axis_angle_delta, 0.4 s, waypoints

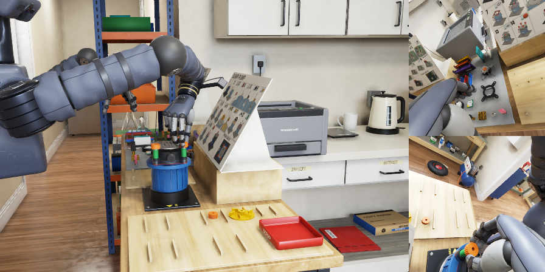R 498 -131 194, -4 -1 -100, -82 -57 4, 18, tips 17 30 124, 24 65 126, 6 62 125, -10 43 56, -22 41 51. L 471 306 240, 0 0 -100, -100 0 0, 96, tips 15 12 123, 21 -106 124, 4 -106 125, -13 -107 122, -28 -104 102. Base. Camera -62 -1149 446, 52 83 -20, 85 -53 -1

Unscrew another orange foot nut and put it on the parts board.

right position: 0.1 -0.1 0.1; rotation: -0.73 -0.44 0.53 1.1; gripper: 0.3; thumb: -0.2 0.6 -0.2; index: -0.1 -0.6 -0.2; middle: 0.0 -0.2 -0.1; ring: 0.0 0.0 0.0; little: 0.0 0.0 0.0
left position: 0.0 -0.1 0.0
base: 0.0 0.0 0.0
